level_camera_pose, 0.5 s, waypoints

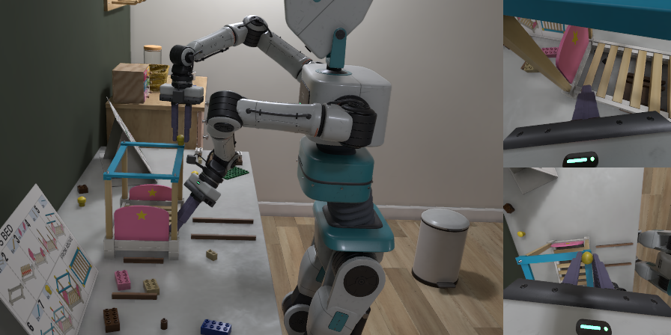R -197 498 1679, 0 100 0, 98 0 -17, 26. L -187 705 1441, -54 78 -30, -48 0 87, 0. Base. Camera 772, 2 33 94, 100 -6 0
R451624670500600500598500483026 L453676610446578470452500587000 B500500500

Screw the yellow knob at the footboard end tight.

R450624670500600500598500478041 L453677610446579471452500588000
